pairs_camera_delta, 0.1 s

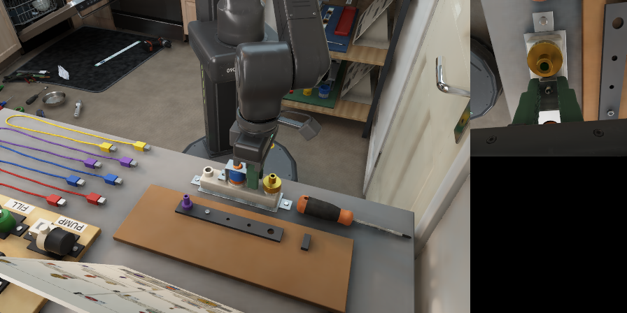R 38 39 658, 0 74 67, -35 63 -69, 18. Camera 527, 0 -74 -67

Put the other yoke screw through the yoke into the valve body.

position x=+3 y=-16 z=-17 rotation rx=-0.4 ry=+0.2 rz=-0.2 grip=+3
